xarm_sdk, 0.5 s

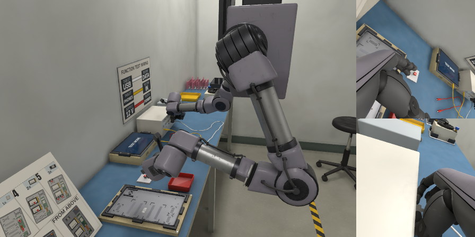R 482 -583 838, 29 -4 -96, -24 -97 -3, 3, tips 11 34 108, 22 58 109, 5 45 62, -12 43 56, -28 41 51. L 309 121 985, 4 -97 -23, -81 -17 57, 96, tips 15 12 123, 26 -105 124, 5 -106 125, -16 -106 122, -40 -102 103. Base. Camera 1 882 1440, 27 -89 -35, -96 -28 -3
right.set_servo_cartesian([482.5, -582.7, 837.8, -178.2, -17.0, -14.2])
right.set_gripper_position(24)
right.move_thumb(11.4, 33.6, 108.2)
right.move_index(21.8, 57.8, 109.5)
right.move_middle(5.0, 45.0, 62.1)
right.move_ring(-11.8, 42.7, 55.8)
right.move_little(-27.8, 40.6, 50.5)
left.set_servo_cartesian([309.1, 121.1, 984.6, 112.1, -52.2, -15.3])
left.set_gripper_position(850)
left.move_thumb(15.1, 12.0, 123.1)
left.move_index(25.9, -105.4, 124.4)
left.move_middle(5.0, -106.2, 125.3)
left.move_ring(-16.1, -106.3, 121.7)
left.move_little(-39.7, -102.0, 103.2)
base.move(0.0, 0.0, 0.0)

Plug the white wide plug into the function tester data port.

right.set_servo_cartesian([481.3, -583.5, 837.8, -178.2, -17.0, -14.2])
right.set_gripper_position(49)
right.move_thumb(11.0, 31.2, 108.5)
right.move_index(21.8, 58.8, 109.5)
right.move_middle(5.0, 44.7, 62.5)
right.move_ring(-11.9, 42.7, 55.9)
right.move_little(-27.7, 40.7, 50.5)
left.set_servo_cartesian([311.0, 120.8, 985.1, 112.1, -52.2, -15.4])
left.move_thumb(15.0, 12.0, 123.1)
